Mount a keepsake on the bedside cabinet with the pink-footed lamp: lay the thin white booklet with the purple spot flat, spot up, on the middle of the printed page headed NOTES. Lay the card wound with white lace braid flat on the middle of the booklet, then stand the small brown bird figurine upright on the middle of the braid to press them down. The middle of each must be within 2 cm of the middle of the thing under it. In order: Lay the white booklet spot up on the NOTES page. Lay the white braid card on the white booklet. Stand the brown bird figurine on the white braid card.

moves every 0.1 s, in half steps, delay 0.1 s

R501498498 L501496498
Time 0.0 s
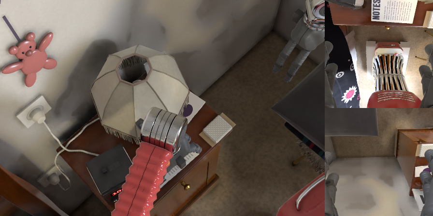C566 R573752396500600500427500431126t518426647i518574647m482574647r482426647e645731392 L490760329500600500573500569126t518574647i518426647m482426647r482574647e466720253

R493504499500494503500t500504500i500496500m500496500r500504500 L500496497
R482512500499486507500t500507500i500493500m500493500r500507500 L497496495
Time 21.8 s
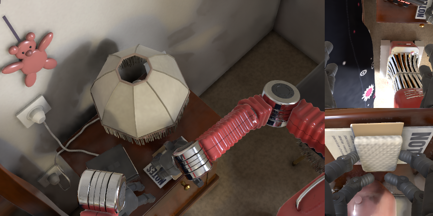C566 R486809350471590532425500433053t518466647i518535647m482516643r482485643e562786379 L463757299500600500573500569126t518574647i518426647m482426647r482574647e457729224

Rt500511498i500484497
Rt500504499i500495499
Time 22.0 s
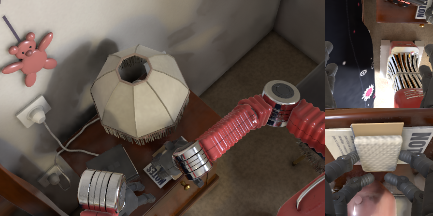C566 R486809350471590532426500433053t518466647i518535647m482516643r482485643e562786379 L463757299500600500573500569126t518574647i518426647m482426647r482574647e457729224

Rt500499500i500501500
Rm500501500r500499500
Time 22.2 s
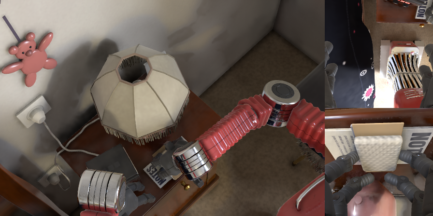C566 R486809350471590532426500433055t518465647i518536647m482516643r482485643e562786379 L463757299500600500573500569126t518574647i518426647m482426647r482574647e457729224

Rt500499500m500502500r500498500
Rt500499500i500501500
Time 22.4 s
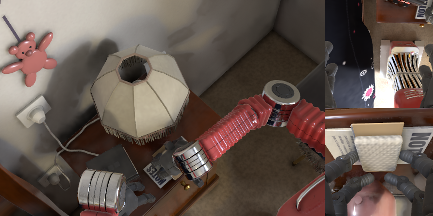C566 R486809350471590532426500433057t518464647i518537647m482516643r482484643e562786379 L463757299500600500573500569126t518574647i518426647m482426647r482574647e457729224

Rt500497500i500503500m500504500r500496500
Rt500494500i500507500m500511502r500489502
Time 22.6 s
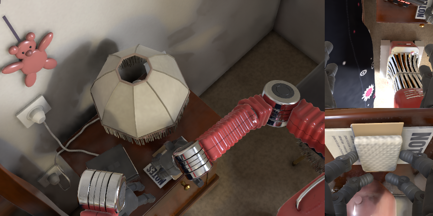C566 R486809350471590532426500433059t518463647i518538647m482518643r482483643e562786379 L463757299500600500573500569126t518574647i518426647m482426647r482574647e457729224

Rt500491500i500509500m500519503r500481503
Rm500521503r500479503
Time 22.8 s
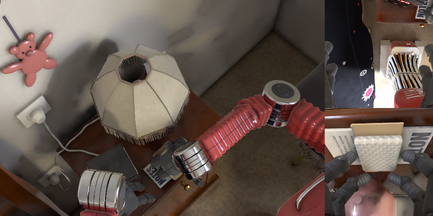C566 R486809350471590532426500433066t518460647i518541647m482524644r482477644e562786379 L463757299500600500573500569126t518574647i518426647m482426647r482574647e457729224

Rt500497500i500503500r500485502
Rt500501500r500491501
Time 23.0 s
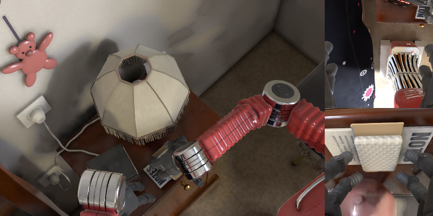C566 R486809350471590532426500433075t518455647i518546647m482539647r482461646e562786379 L463757299500600500573500569126t518574647i518426647m482426647r482574647e457729224

Ri500499500m500504500
Rt500502500i500498500
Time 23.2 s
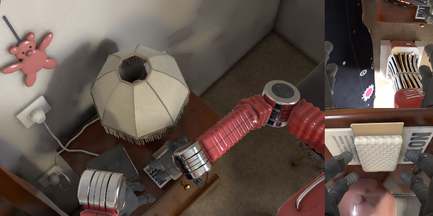C566 R486809350471590532426500433074t518456647i518546647m482542647r482458647e562786379 L463757299500600500573500569126t518574647i518426647m482426647r482574647e457729224

Ri500497500
Ri500498500
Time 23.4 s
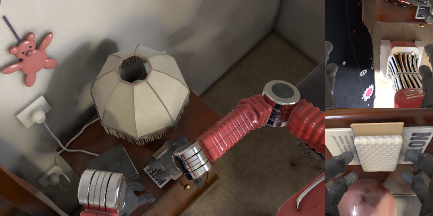C566 R486809350471590532426500433072t518457647i518544647m482543647r482458647e562786379 L463757299500600500573500569126t518574647i518426647m482426647r482574647e457729224

hold
R501494498t500502500i500499500m500498500r500502500
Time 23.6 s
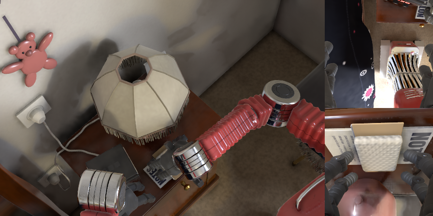C566 R486809350471590532426500433071t518457647i518543647m482543647r482458647e562786379 L463757299500600500573500569126t518574647i518426647m482426647r482574647e457729224

R507480498t500505500i500495500m500495500r500505500
R516464500502494501500t500508500i500492500m500491500r500508500
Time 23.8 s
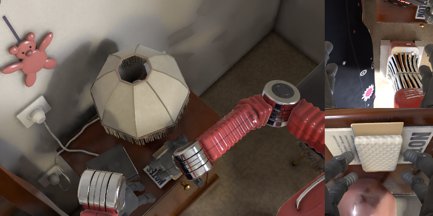C566 R486807350471590532426500433067t518459647i518542647m482541647r482459647e562786379 L463757299500600500573500569126t518574647i518426647m482426647r482574647e457729224

R540458518502480504500t500510500i500489500m500489500r500510500e541474541
R562462538502464507500t500505500i500490500m500495500r500505500e582472573
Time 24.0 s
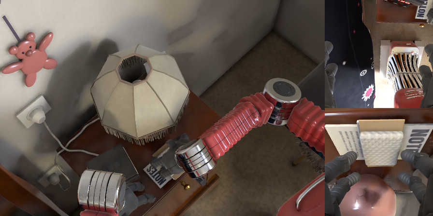C566 R490803351467589531430499429055t518465647i518536647m482535647r482465647e565783383 L463757299500600500573500569126t518574647i518426647m482426647r482574647e457729224

R571472559502456510500t500505500i500495500m500495500r500505500e610490581
R569480573504454511500t500502500m500498500r500502500
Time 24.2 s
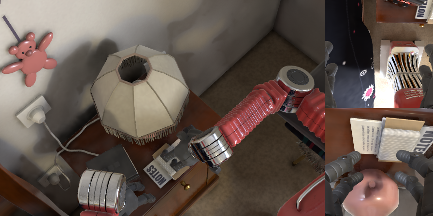C566 R495800355461588528439498421049t518467647i518532647m482533647r482467647e570782387 L463757299500600500573500569126t518574647i518426647m482426647r482574647e457729224

R557484584502454510500t500508498i500491498m500489498r500510498
R545488589503456508500t500502500i500498500m500499500r500502500
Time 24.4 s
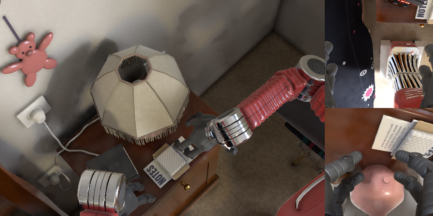C566 R503798366452585519458497409043t518471647i518529647m482529646r482471646e591784398 L463757299500600500573500569126t518574647i518426647m482426647r482574647e457729224

R528494596503458508500t500504499i500495499m500496499r500505499
R515496602502458510500t500498501i500502501m500503501r500498501
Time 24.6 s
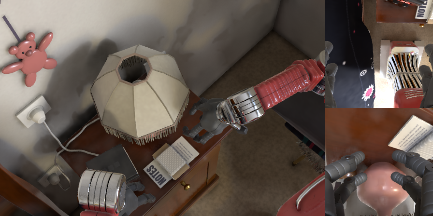C566 R507798376447584512472497404039t518472646i518527646m482527646r482473646e603786402 L463757299500600500573500569126t518574647i518426647m482426647r482574647e457729224

R500498601502456510500
R487500597505454510500
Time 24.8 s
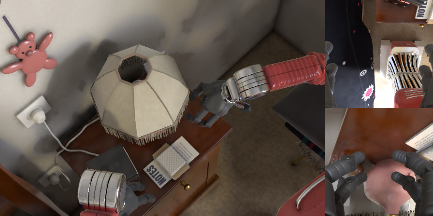C566 R507798384443582506484496401039t518472647i518527646m482528646r482473646e608787402 L463757299500600500573500569126t518574647i518426647m482426647r482574647e457729224

R471504591505454510500r500499500
R459506584504456511500
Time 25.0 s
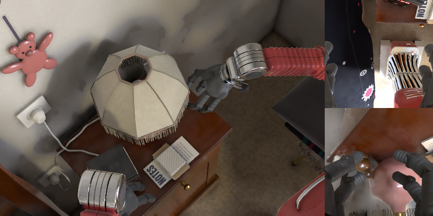C566 R504798396440580495505497400041t518471647i518528647m482529647r482471647e612788403 L463757299500600500573500569126t518574647i518426647m482426647r482574647e457729224

R462506562502464510500
R472502542503474508500
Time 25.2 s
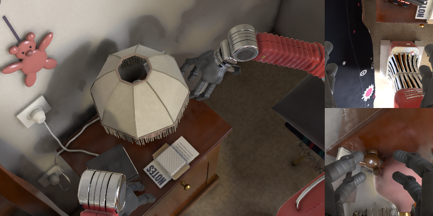C566 R500799402438578488517498401041t518471647i518528647m482529647r482471647e611789402 L463757299500600500573500569126t518574647i518426647m482426647r482574647e457729224

R486498519505486504500
R496498505
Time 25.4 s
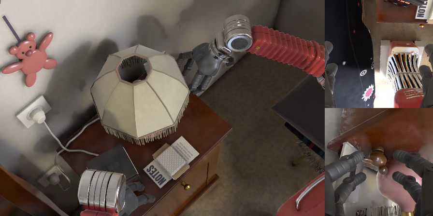C566 R497800406438576483525499403041t518471647i518528647m482529647r482471647e608789402 L463757299500600500573500569126t518574647i518426647m482426647r482574647e457729224

hold
R501498498500500500500
